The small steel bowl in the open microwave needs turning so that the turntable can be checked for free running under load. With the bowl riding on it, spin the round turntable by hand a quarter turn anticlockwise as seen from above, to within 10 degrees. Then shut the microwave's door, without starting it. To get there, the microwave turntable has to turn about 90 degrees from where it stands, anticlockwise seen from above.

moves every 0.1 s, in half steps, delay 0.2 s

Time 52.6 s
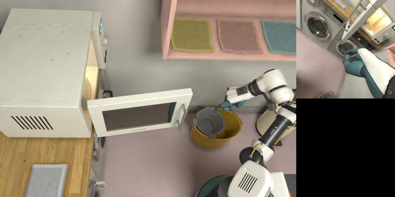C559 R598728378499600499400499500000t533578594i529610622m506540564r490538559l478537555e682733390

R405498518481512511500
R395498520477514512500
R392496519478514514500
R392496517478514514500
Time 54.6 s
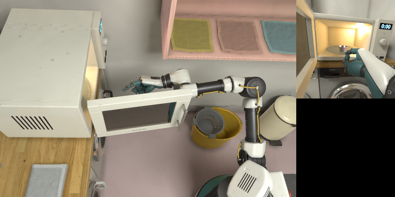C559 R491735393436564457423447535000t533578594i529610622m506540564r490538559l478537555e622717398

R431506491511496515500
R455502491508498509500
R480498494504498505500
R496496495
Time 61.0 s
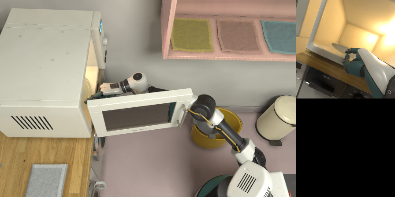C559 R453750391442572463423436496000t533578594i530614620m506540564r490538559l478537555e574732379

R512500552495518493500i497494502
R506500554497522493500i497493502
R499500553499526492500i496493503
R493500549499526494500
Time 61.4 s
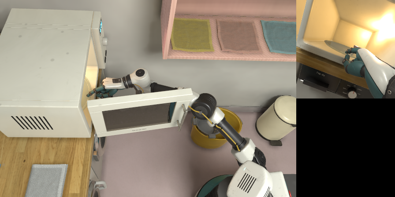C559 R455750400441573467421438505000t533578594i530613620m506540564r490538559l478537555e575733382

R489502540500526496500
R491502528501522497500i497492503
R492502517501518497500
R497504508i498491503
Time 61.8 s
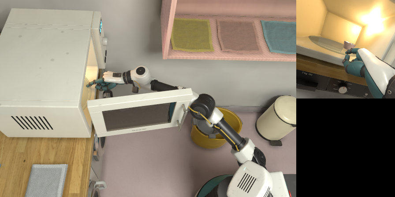C559 R453749410438575476422441518000t533578594i529613620m506540564r490538559l478537555e574736383

Ri498491503
Ri498491503
Ri498491503
Ri498490503
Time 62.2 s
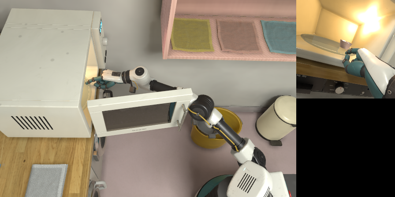C559 R451749412436575480423440522000t533578594i529611621m506540564r490538559l478537555e573737382

R505502496
R507488495504500498500
R510470493509500500500
R519446489512498501500
R530426483512494501500i499497501
R541408473512490501500i501505499
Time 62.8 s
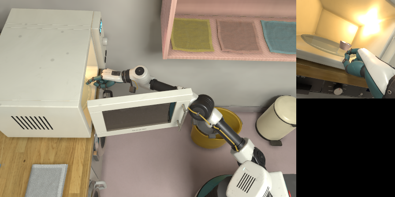C559 R452746412436575483423440520000t533578594i527603623m506540564r490538559l478537555e573736382

R548402466512486503500i502507498
R554400459511484506500i502506498
R557402455511484506500
R561402454511484506500
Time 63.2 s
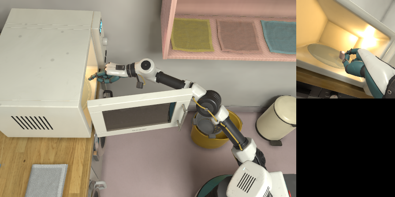C559 R460726406436575484423436508000t533578594i529608622m506540564r490538559l478537555e582724383

R564404457512484508500i500501500
R569408459512482508500
R575412461512482508500
R579414465514480507500
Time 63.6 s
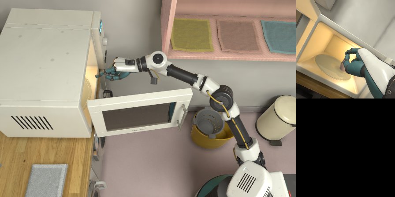C559 R471710399434573483426433496000t533578594i529610621m506540564r490538559l478537555e590717383

R582416468516480506500
R587422470517480508500
R592426471519482509500
R597430473521484508500
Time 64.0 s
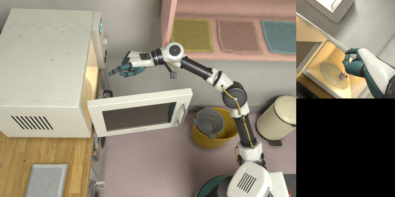C559 R486693392433572482431431479000t533578594i529610622m506540564r490538559l478537555e601710384

R601434471524486509500
R605440469526488508500
R606448467528490509500
R607454466531492506500
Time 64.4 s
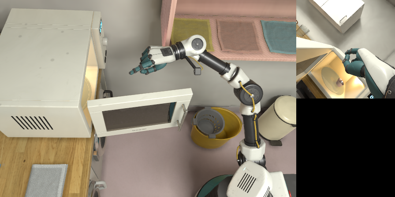C559 R505680387430570486439431462000t533578594i529610622m506540564r490538559l478537555e615706385

R609462465533492505500
R613470464534494503500
R612482462535494500500
R608498462539496494500
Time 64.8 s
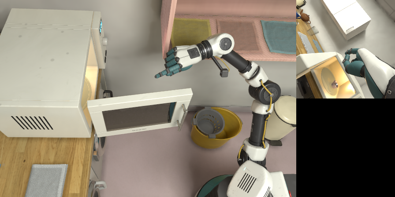C559 R526672381427568497445438444000t533578594i529610622m506540564r490538559l478537555e631703385

R596516460539496489500
R577540462537498484500
R558556464534498483500
R537558471528498483500
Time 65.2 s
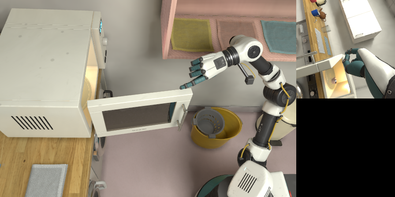C559 R546673375429569513444457429000t533578594i529610622m506540564r490538559l478537555e646703383

R523550479521498484500
R509530500510506487500
R501512522500514491500
R493498538498518495500
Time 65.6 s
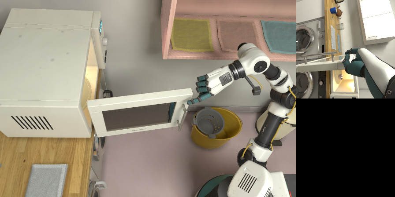C559 R553685371437573526441476423000t533578594i529610622m506540564r490538559l478537555e654705382

R487496545498520496500
R478496555499522498500
R471496567500526500500
R460498574499530503500
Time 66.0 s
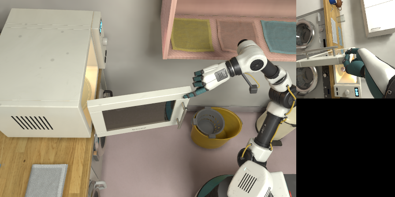C559 R551686380444576533430478432000t533578594i529610621m506540564r490538559l478537555e651704383

R451500574498530505500
R442504571494528507500
R434506568491524510500
R427510563487520515500
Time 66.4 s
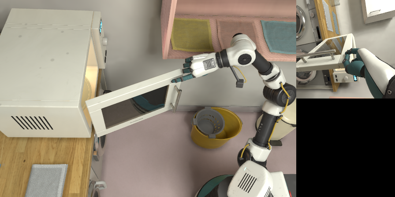C559 R541686396450576542419475448000t533578594i529610622m506540564r490538559l478537555e644704384

R423512558484518518500
R416514552478514520500
R408516545476512524500
R405518537474508526500
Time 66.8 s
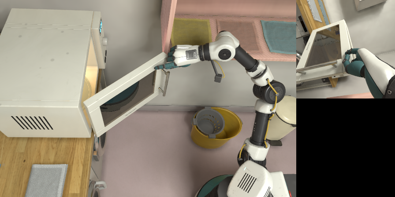C559 R525689408447575539416460462000t533578594i529610622m506540564r490538559l478537555e634706388

R406518530475506528500
R410518524473504527500
R413518516470504526500
R416516508470502526500
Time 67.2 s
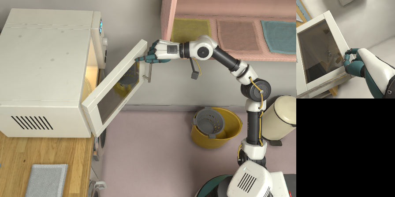C559 R505694415436571528423441475000t533578594i529610622m506540564r490538559l478537555e622710391

R418512501470502526500
R427510497470502522500
R437506495470504517500
R441506495470504515500
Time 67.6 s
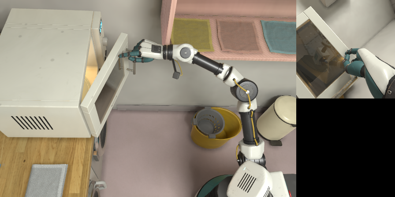C559 R490697416426565516433427489000t533578594i529610622m506540564r490538559l478537555e614712392

R440508498466504513500
R441508500468502512500
R443502499469502514500
R453498497475502513500
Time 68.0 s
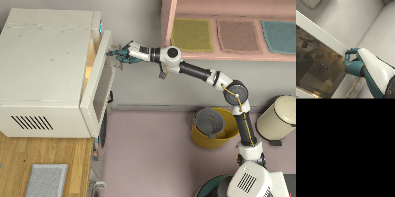C559 R477699415421561504439421507000t533578594i529610622m506540564r490538559l478537555e604713389

R461496495482500510500
R470496496489500505500
R472498497i499503499
R481502495i498504498
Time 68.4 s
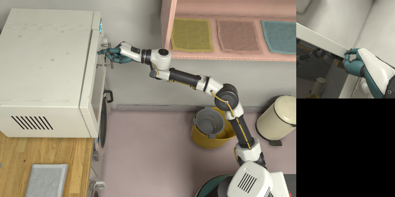C559 R468699415416555495446418519000t533578594i530606623m506540564r490538559l478537555e594714383

R482510495i498511496
hold
Ri498514496
Ri498516496
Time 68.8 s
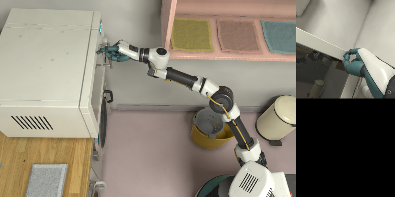C559 R466697415415552494448417520000t533578594i530596624m506540564r490538559l478537555e588717381

R490518491i497518495
R498518490496502495500i497520495
R510516489492500497500i497520495
R532514488485496500500i496521494
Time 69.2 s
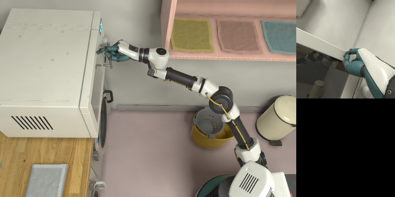C559 R466697415414551494448417520000t533578594i529596624m506540564r490538559l478537555e588717381

R553508487480494504500i496519493
R580496483476492510500i499509496
R594490481475492513500i503496502
R590494482475492513500i503492504
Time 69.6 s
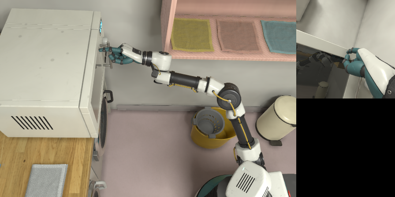C559 R471700414413547486451417527000t533578594i525618618m506540564r490538559l478537555e597712383

R576502484477492512500i502492504
R555502487482492510500
R535500489489494505500i500498501
R516498493495498502500
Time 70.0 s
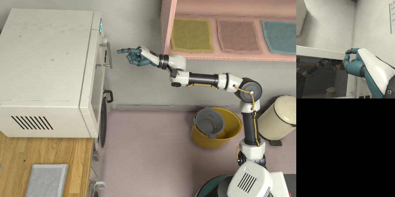C559 R489699411410534473457418539000t533578594i528611621m506540564r490538559l478537555e619710391

hold
hold
hold
hold
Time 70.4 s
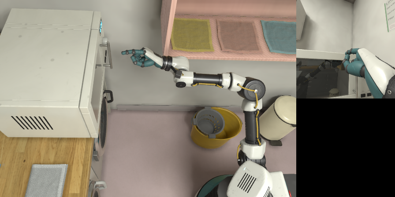C559 R490699410410533472458419540000t533578594i528610622m506540564r490538559l478537555e621711392

Rt500495507i499499500m500499503
Rt498476522i497498501m500499520r500496511l501498504
Rt491442531i495497502m499523550r499506542l502496522
Rt487430523i494497502m499554555r497541561l498517548
Rt485436507m499564537r498568548l493557546
Rt490460498m499545512r498561520l491567524
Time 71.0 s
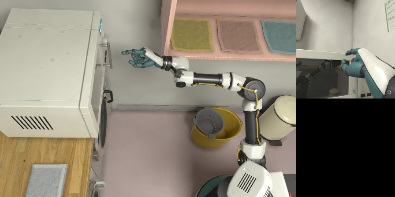C559 R491699410410533472458419540005t530554616i525609623m505540588r489533575l479534562e621711392

Rm500521500l497546500
R505496496t498492498m500507499r500513498l500519494
Rr500505499l501508496
Rl500504498
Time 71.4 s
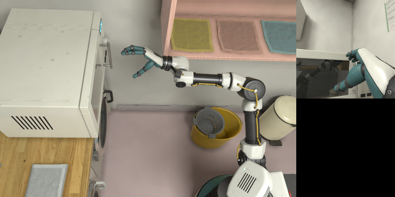C559 R490699410410533472458419540096t516491624i521606624m504603626r487602623l471596606e621711392

Rl500502499
hold
hold
hold
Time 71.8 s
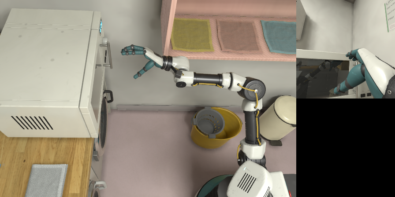C559 R491699410410533472458419540096t515487623i521606624m504606625r487607622l472604602e621711392

hold
hold
hold
hold
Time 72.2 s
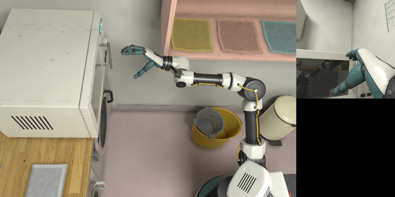C559 R491699410410533472458419540096t515487623i521606624m504606625r487607622l472604602e621711392

hold
hold
hold
hold
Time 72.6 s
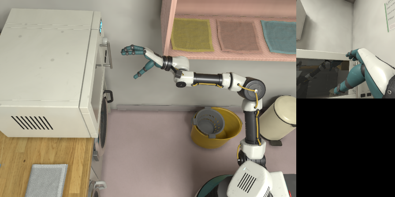C559 R491699410410533472458419540096t515487623i521606624m504606625r487607622l472604602e621711392

done
